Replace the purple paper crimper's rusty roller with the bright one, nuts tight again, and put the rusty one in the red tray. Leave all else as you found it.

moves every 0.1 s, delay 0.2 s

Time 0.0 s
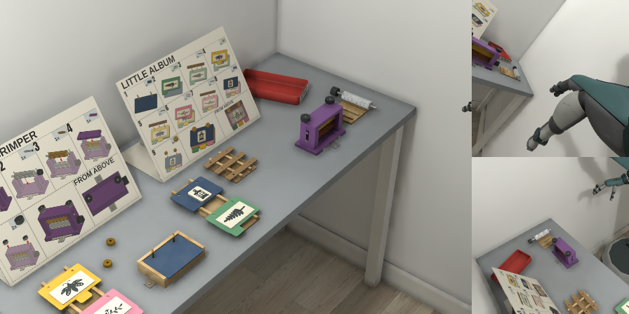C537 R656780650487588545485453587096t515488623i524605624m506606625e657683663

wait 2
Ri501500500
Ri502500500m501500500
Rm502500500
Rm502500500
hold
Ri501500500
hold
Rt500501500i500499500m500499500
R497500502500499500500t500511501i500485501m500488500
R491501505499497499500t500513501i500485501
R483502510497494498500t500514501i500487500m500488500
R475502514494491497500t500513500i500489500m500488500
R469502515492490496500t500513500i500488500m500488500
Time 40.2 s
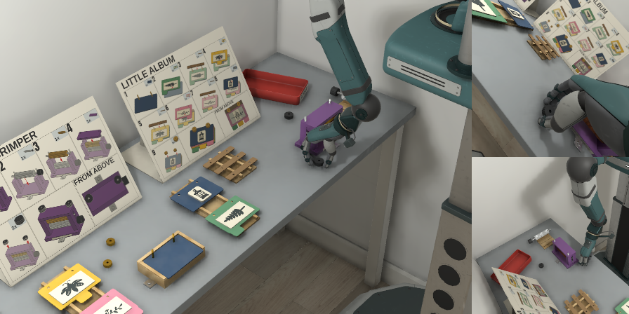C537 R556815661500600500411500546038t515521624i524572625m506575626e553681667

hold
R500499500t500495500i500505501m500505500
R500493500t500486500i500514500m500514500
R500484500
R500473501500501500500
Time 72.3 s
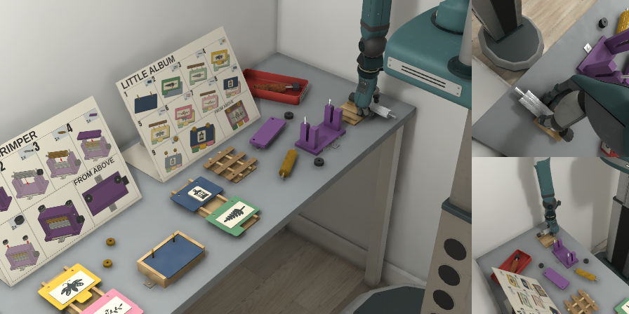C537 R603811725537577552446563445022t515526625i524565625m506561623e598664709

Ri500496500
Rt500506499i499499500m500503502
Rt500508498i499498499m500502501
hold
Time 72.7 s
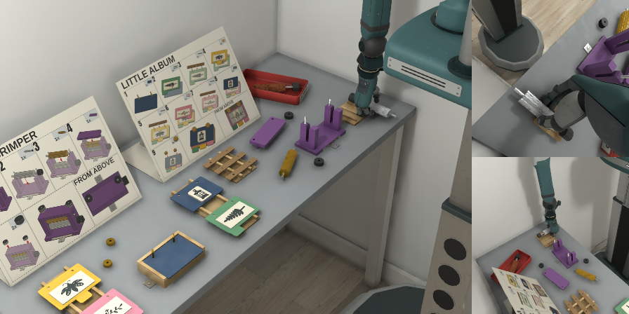C537 R603811725537577552446563445021t515525624i524562625m506560623e598664709

hold
R506498505
R506489505501501500500
R502478503500503500500m500499500
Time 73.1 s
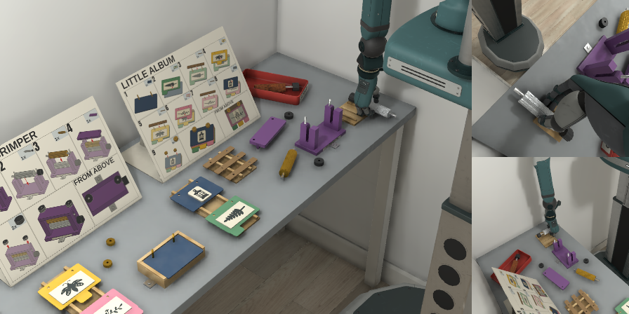C537 R603811725537577552446564445020t515527624i524562625m506561623e599664709

R496470499500505501500t500503500m500499500
R487472495499511501500t500502500i500499500m500499500
R479477493497516501500t500503500i500498500m500499500
R476481492497518501500t500500502i500498501m500498502
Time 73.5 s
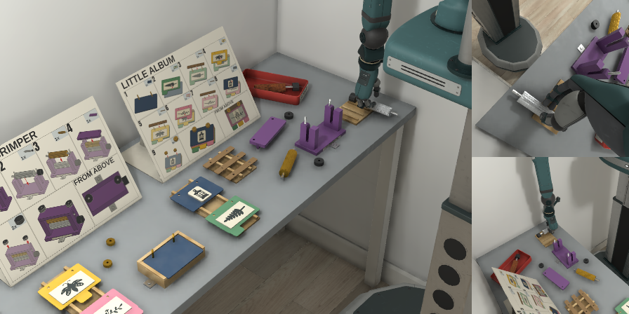C537 R602801725540577550442563449013t515533623i523560624m506562624e597654708

R476482491497519501500t500500502i500498501
R477483490497519501500t500501501i500497501m500496501
R482486492498515500500t500505500i500495500m500494500
R491493496499508500500t500505500i500494500m500494500
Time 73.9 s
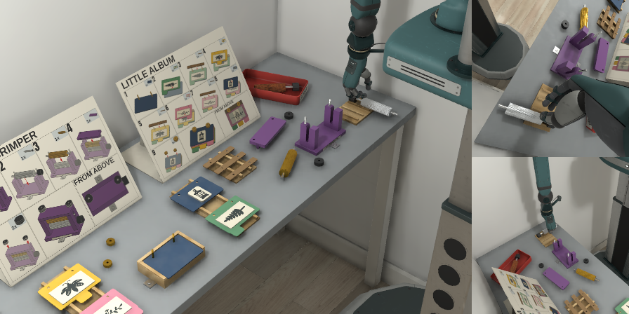C537 R593793721550579535429560463010t515534625i524558626m506560626e590646704

Rt500505500i500494500m500494500
Rt500505500m500495500
R502501501500498500500t500492500i500510499m500509499
R508504502499494499500t500482500i501519500m500519500
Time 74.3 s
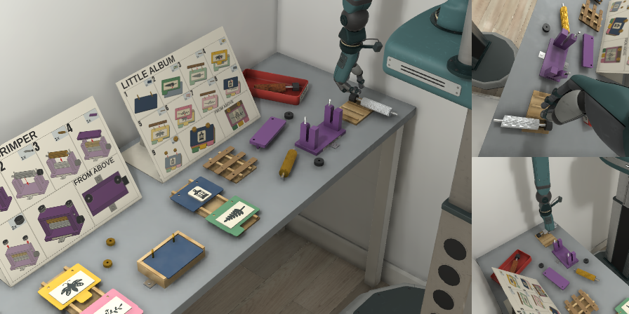C537 R589791719553580528426560470000t516539625i524552626m506553626e589644702

R515508504498488498500i500519500m500518500
R522512506498484498500i500511500m500510500
R526514506498482498500
R527513506498481499500
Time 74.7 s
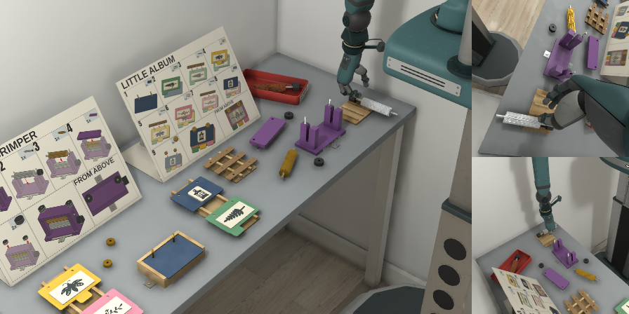C537 R593793721551580533431560460030t515524625i524569626m506570626e592647705

R526513505497481499500
R522511504497484499500
R517509502498488500500
hold
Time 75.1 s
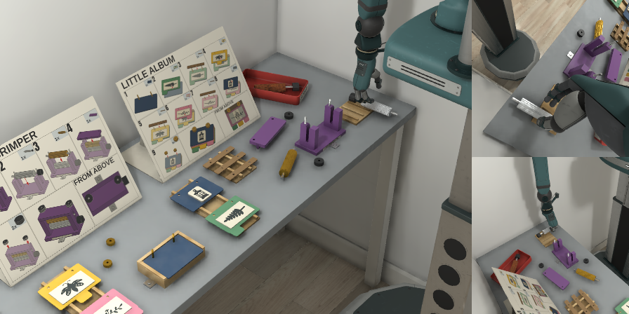C537 R604799723542580543445560441034t516522625i524571626m506571625e600652709

R502501500
R500500500500500500500
R500500500
R500502500
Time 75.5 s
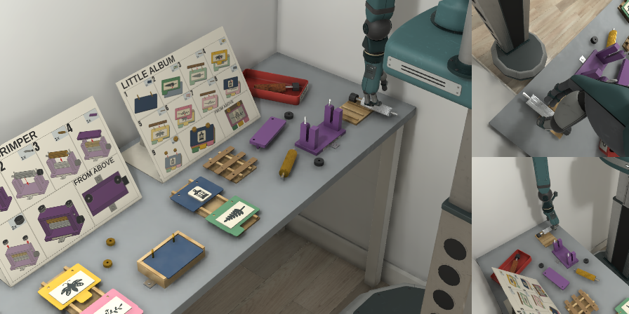C537 R607800724538581545450559436034t516522625i524571626m506571625e602653710

R501508500500499500500
R501514501
R501517501501499500500
R500518500
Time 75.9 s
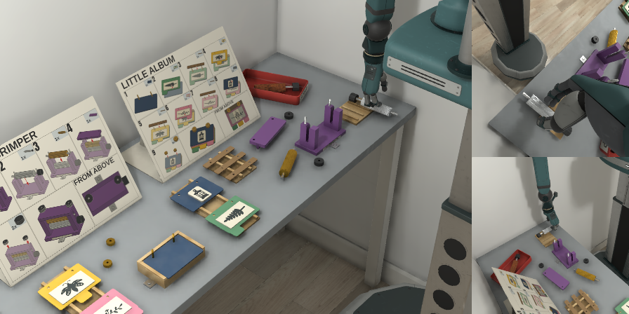C537 R608803724538581545451559436034t516522625i524571626m506571625e602657710

R501516500
R501514501500501500500
R502511502
R502507503
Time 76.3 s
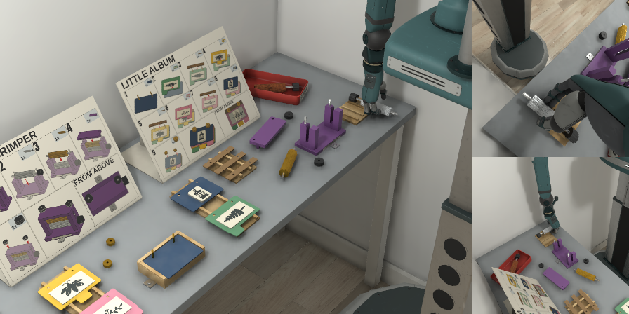C537 R608810724538581546451559436034t516522625i524571626m506571625e603663711

R501504502
hold
R500500500
Rt500507500i500494500m500495500
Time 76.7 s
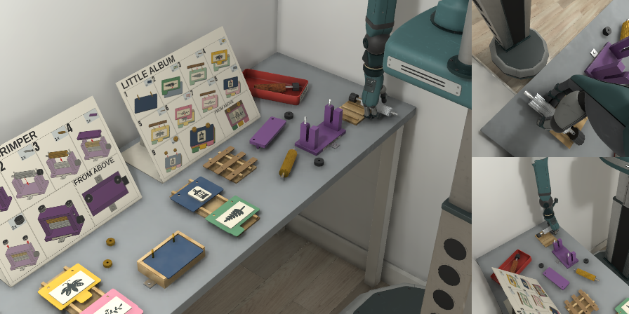C537 R608812725538581545450559436034t516522625i524571626m506571625e603666711

hold
Ri500493500m500495500
Rt500502499i500497499m500499499
Rt501513497i499493498m500495498
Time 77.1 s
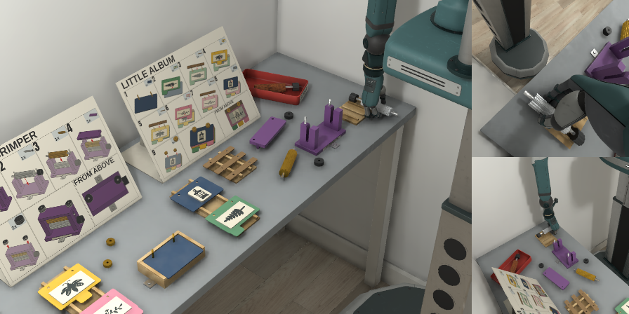C537 R608812725538581545450559436026t516526625i524567626m507567626e603666711

Rt502523492i498488496m499490496
Rt502528490i498485495m499488495
Rm499488495
Ri498485495m500487495
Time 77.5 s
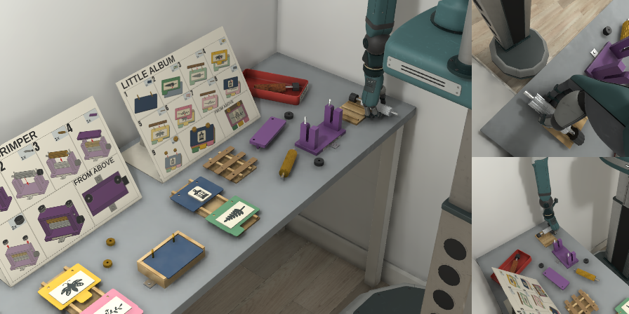C537 R609812725538581545450559437023t516529624i524566626m506566625e603666711

hold
hold
R500492500
R500483500500501500500
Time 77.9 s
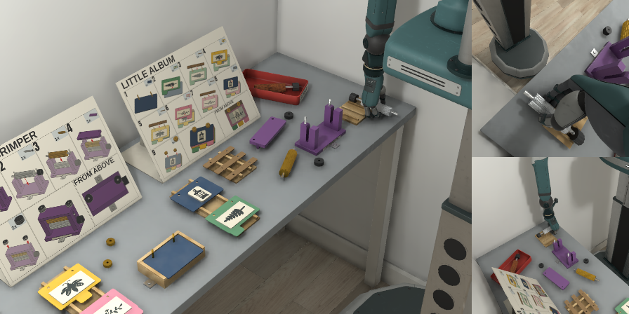C537 R609812725538581545450559437023t515528624i524566625m507566625e603666711

R497475499500502500500
R493471498500505500500
R484472495501510500500
R476476493501515500500t505527490
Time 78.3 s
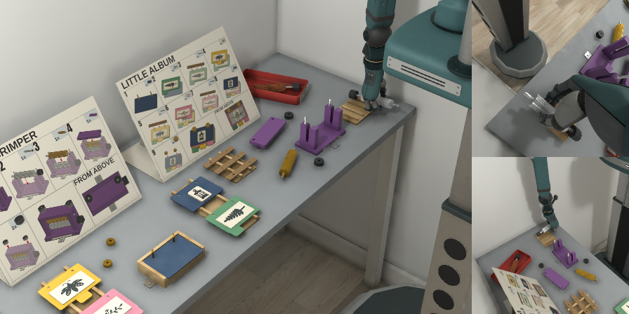C537 R607803725540580544448559438022t514529624i525565625m507567625e602656710

R472480492500518500500
R473482491500519500500
R474483490501519500500
R475484490501519500500
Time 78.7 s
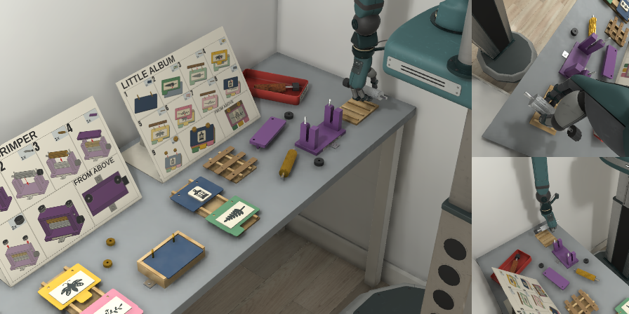C537 R596793720551580532433560456022t514529624i525565625m507567625e594648706

R476485490501519500500t506527490i497486496
R477486489502518501500
R478487489503518502500
R479489488503518503500
